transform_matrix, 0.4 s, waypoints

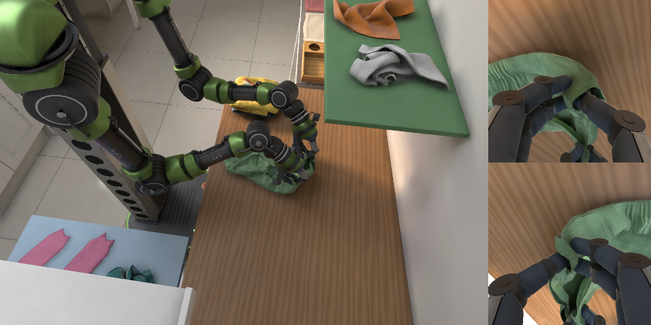R 583 -107 909, 32 1 -95, -89 34 -29, 0, tips 0 -6 142, 12 9 145, -12 9 145. L 618 0 910, 24 -20 -95, 76 -57 31, 0, tips 0 6 145, 12 -6 145, -12 -5 147. Base. Camera 478 -573 1766, -7 51 -86, 99 14 0
right matrix: -0.317 -0.894 0.317 0.583 -0.941 0.338 0.011 -0.107 -0.117 -0.295 -0.948 0.909; gripper: 0.000; thumb: 0.000 -0.006 0.142; index: 0.012 0.009 0.145; middle: -0.012 0.009 0.145
left matrix: 0.600 0.763 0.241 0.618 0.800 -0.565 -0.202 0.000 -0.017 0.314 -0.949 0.910; gripper: 0.000; thumb: 0.000 0.006 0.145; index: 0.012 -0.006 0.145; middle: -0.012 -0.005 0.147
base: 0.000 0.000 0.000

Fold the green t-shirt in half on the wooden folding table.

right matrix: -0.314 -0.867 0.387 0.538 -0.942 0.334 -0.016 -0.091 -0.115 -0.370 -0.922 0.935; thumb: 0.000 -0.002 0.141; index: 0.012 0.004 0.143; middle: -0.012 0.005 0.143
left matrix: 0.607 0.728 0.319 0.572 0.795 -0.560 -0.233 0.017 0.009 0.396 -0.918 0.935; thumb: 0.000 -0.018 0.131; index: 0.012 0.010 0.137; middle: -0.012 0.016 0.136
